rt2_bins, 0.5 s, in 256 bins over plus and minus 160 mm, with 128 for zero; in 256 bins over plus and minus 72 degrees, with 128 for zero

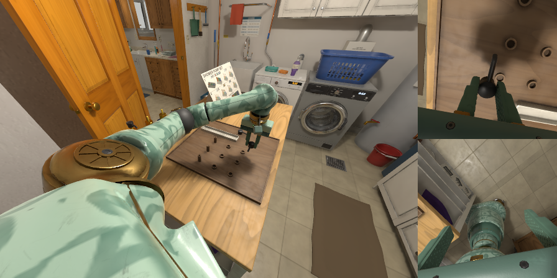R 432 -115 260, 0 0 -100, 0 -100 0, 110. L 541 334 89, 1 1 -100, -42 91 1, 25. Base. Head 55 39. Camera 131 70 484, 45 63 -63, 82 -57 0

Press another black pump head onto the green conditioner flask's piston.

0 128 128 128 128 128 128 0 72 191 166 129 128 163 219 128 128 128 128 128
